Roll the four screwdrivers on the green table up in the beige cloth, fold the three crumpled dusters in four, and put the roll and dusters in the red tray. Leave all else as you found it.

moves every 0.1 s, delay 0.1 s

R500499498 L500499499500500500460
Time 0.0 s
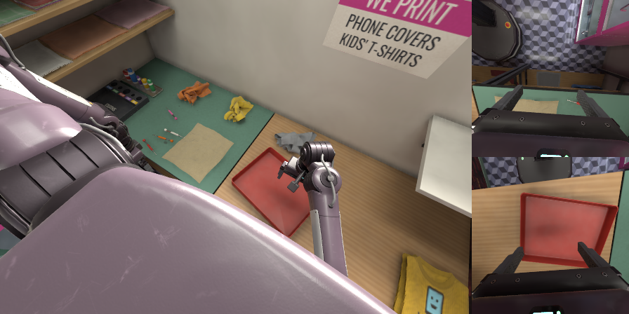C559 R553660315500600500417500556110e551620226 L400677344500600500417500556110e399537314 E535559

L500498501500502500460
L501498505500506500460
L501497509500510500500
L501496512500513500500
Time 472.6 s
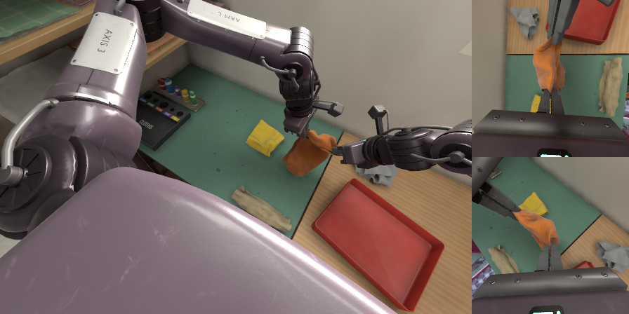C559 R576622329483584552595500530003e621551227 L555622344536593506445527421002e459533341 E535559

R504511505501500500500 L504511506
R504510506 L504511506502500500500
R504511506 L504511506503500500500
R505511506 L504510507503500499500
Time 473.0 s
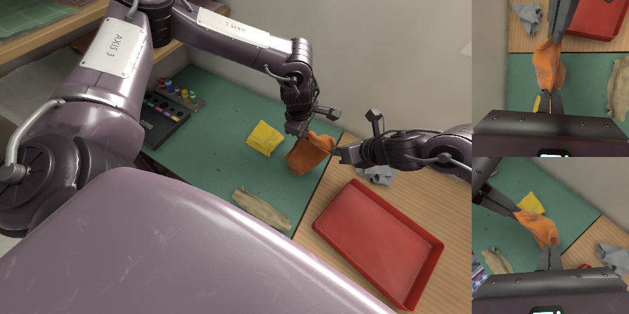C559 R578627332483583553595500530003e621554228 L557627347537593509446530421002e462536342 E535559

R505510506501501500500 L504510507502500498500
R504510506 L504511506502500498500
R504511506501501500500 L504510507503500499500
R505510507501502500500 L505509507503500499500
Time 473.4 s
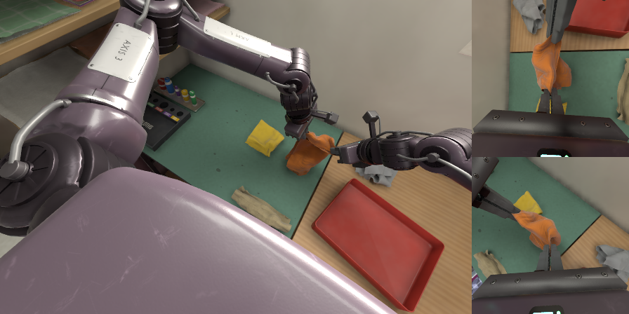C559 R580632335484583554596500530003e619556230 L559632350538592512446533422002e463539342 E535559

R506509507 L505510507502500498500
R506509508501501500500 L505509508502500498500
R506508509501502500500 L505508509503500498500
R506506509501502500500 L506507509503500498500
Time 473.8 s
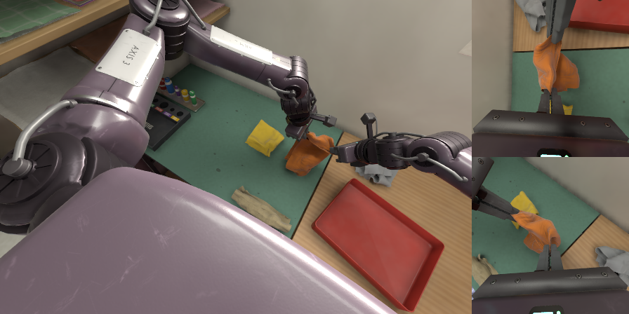C559 R583637340485582555596500527003e618559233 L562637354540590516447537424002e466541342 E535559

R506505509502502500500 L507506510503500498500
R507505510502503500500 L507505510502500498500
R508505510501503500500 L507505510502500498500
R507504510502502500500 L507504511503500498500
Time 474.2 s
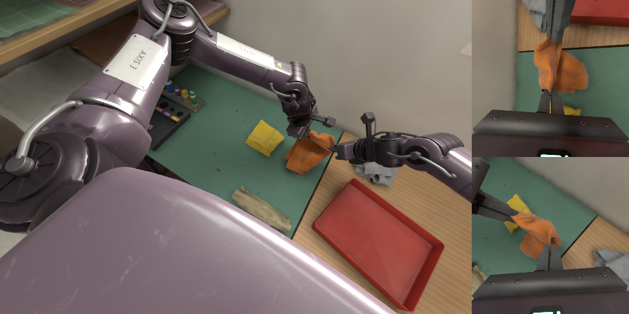C559 R586641344487581558597499524003e617561235 L565641359543588519448541425002e468544342 E535559

R507505510502502500500 L507505510503500499500
R507506510501503500500 L507505510503500498500
R507505510502503501500 L507505510503500498500
R507506509502502500500 L506506510503500498500
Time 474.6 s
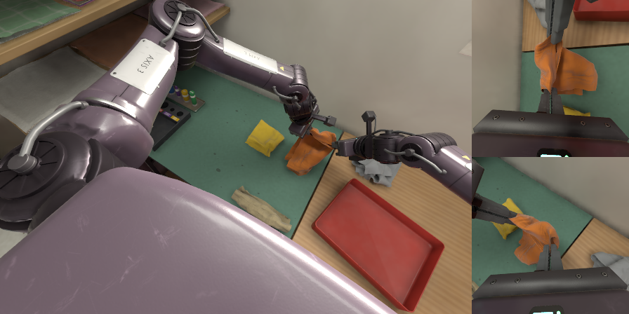C559 R590643349488580559598499521003e615563238 L568643363545587522449545427002e471547341 E535559

R507507509502502500500 L506507509502500498500
R506507509502503500500 L506507509503500498500
R506507508502503500500 L506507509503500498500
R506508508503503500500 L506508508503500498500
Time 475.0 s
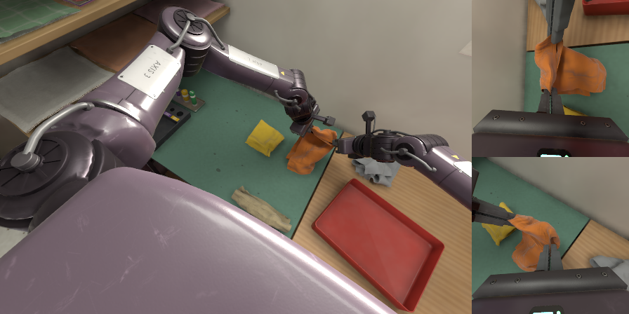C559 R593647354490578562599499516003e613566240 L572647369547584526451550429002e474550340 E535559

R506508508503503500500 L506508508503500498500
R506508508502503500500 L506508508503500498500
R505508508502502500500 L505508508502500498500
R503506505502502500500 L503506505502500499500
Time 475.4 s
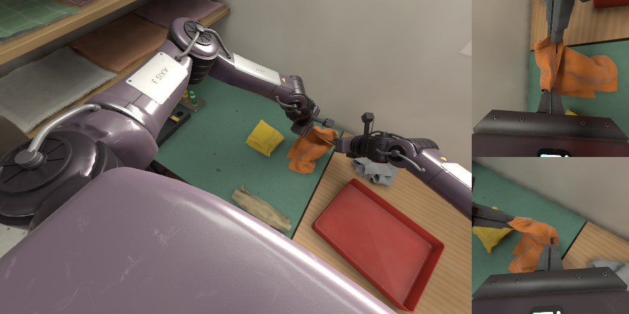C559 R596650358492576565599499512003e610569243 L574650372549582529452554431002e477553340 E535559

R502503502 L501504502
R501500500 L500501501501500499500
hold
R499499499 L499498499
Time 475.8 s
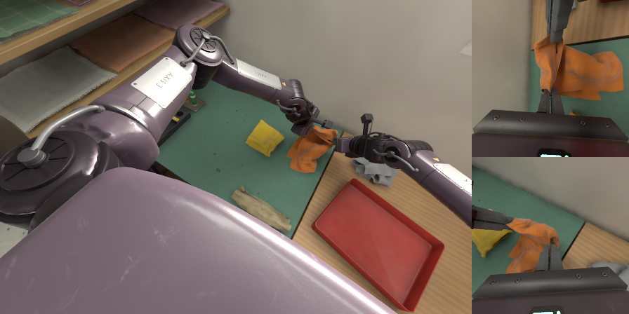C559 R597653360494574567599499510003e609571244 L576653375551580531453556432002e478555339 E535559

hold
hold
hold
R502500501501501500500 L501501502501500499500
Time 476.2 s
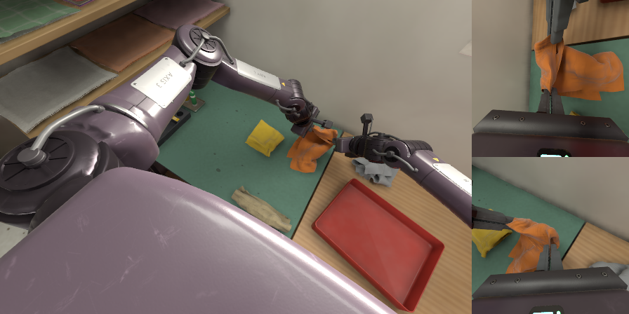C559 R597653360494574567599499510003e609571244 L576653375551580531453556432002e478555339 E535559

R504502504502502500500 L503502505502500499500
R505504508503503500500 L505504507503500498500
R506506510504504500500 L507506509503500497500
R507506510504504500500 L507506510504500497500
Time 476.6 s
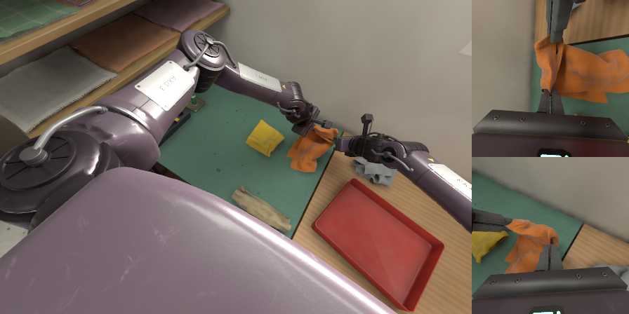C559 R600655364496572569600499507003e607572245 L578655378553578533454559434002e480557338 E535559

R507505510504504500500 L507505510504500498500
R507505510504504500500 L507506510504500498500
R507506509504504500500 L507505511504499497500
R507505510504504500500 L507506510504500497500
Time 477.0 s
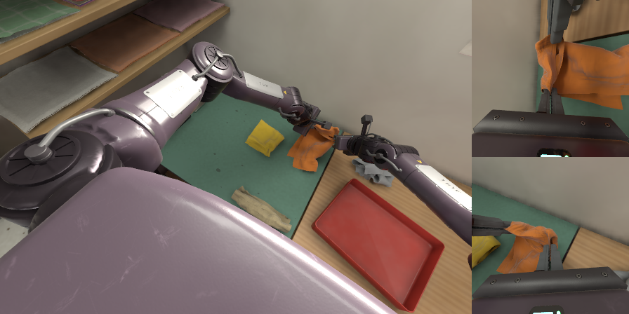C559 R603658369500568574600499500003e603576248 L582658383555574538456565437002e483562336 E535559

R507506510505504500500 L507505510504500497500
R507505510505504499500 L507505510504500497500
R507505509505504499500 L507505510504500497500
R507505510505504500500 L507505510504500497500
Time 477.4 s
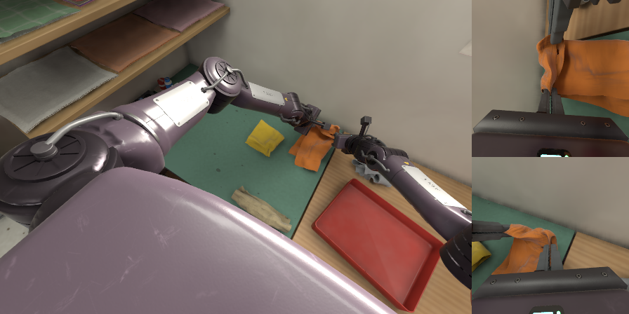C560 R607661374505562578600499495003e597580252 L586661388558569542459570441002e487567333 E535559

R507505509505504500500 L506505509504500497500
R504503506504503499500 L504503507503500498500
R502500502502502499500 L502501503502500499500
R500499499 L500499500
